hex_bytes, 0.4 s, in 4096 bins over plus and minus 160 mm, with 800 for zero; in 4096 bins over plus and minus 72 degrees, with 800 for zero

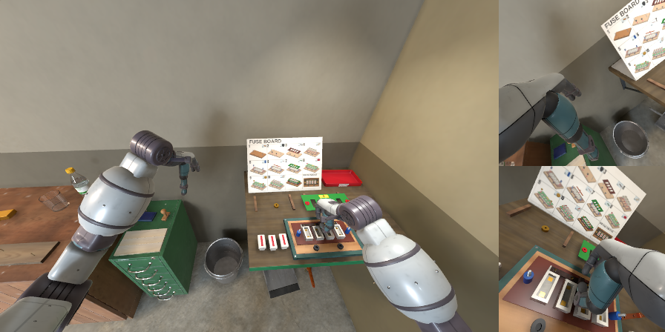R 311 636 427, 0 100 -1, 1 1 100, 10, tips 24 37 133, 26 79 135, 9 55 93. L -251 472 530, 0 100 0, -8 0 -100, 119, tips 21 13 152, 30 -130 154, 6 -130 154. Base. Camera 683, 0 61 80, 100 0 0

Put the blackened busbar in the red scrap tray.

7FD7FE84A800800800EB2800800800800800800800800800800800800800800800000800800800800800800800800800800800800
